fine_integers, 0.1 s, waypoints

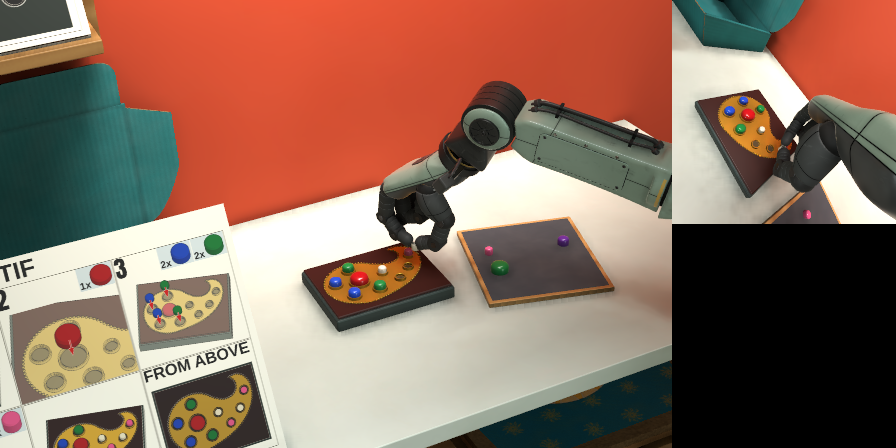R 463 524 56, 0 -1 -100, 77 64 -1, 0, tips 22 43 129, 25 67 131, 8 54 76, -14 51 67. Camera -843 790 899, 85 -10 -51, -16 -99 -7
46269,52405,5552,13296,28442,-153,0,2235,4276,12900,2488,6745,13126,806,5367,7573,-1420,5112,6711

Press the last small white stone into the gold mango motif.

46152,53654,4200,13295,28454,-28,0,2328,4872,12644,2588,6147,12807,805,5369,7564,-1426,5114,6697
